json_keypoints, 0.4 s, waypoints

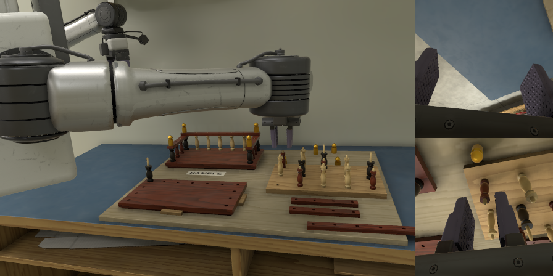R 615 -26 95, 0 0 -100, 71 -71 0, 27. L 321 404 293, 0 0 -100, 0 -100 0, 94. Base. Camera 24 -777 379, 43 86 -26, 88 -46 -8
{"right": {"points": [615.2, -25.5, 214.6, 598.5, -9.1, 94.6, 631.7, -42.1, 94.6]}, "left": {"points": [321.4, 403.7, 412.6, 321.3, 346.7, 292.5, 321.3, 460.7, 292.6]}, "base": [0.0, 0.0, 0.000]}

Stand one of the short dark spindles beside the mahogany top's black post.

{"right": {"points": [614.9, -27.1, 170.4, 598.2, -10.6, 50.4, 631.4, -43.7, 50.4]}, "base": [0.1, 0.0, -0.001]}
